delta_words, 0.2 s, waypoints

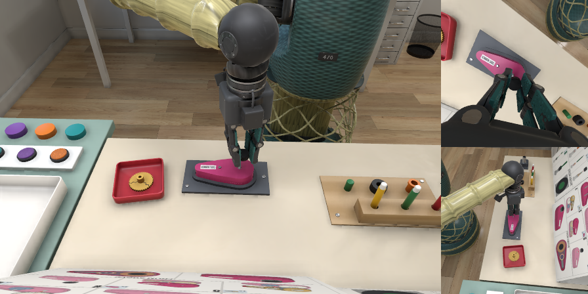R 41 426 435, 1 100 0, 97 -1 24, 21. Camera 1311, 0 69 72, 100 1 0

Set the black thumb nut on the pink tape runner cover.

R left 5 down 8 ccw 7 close 21
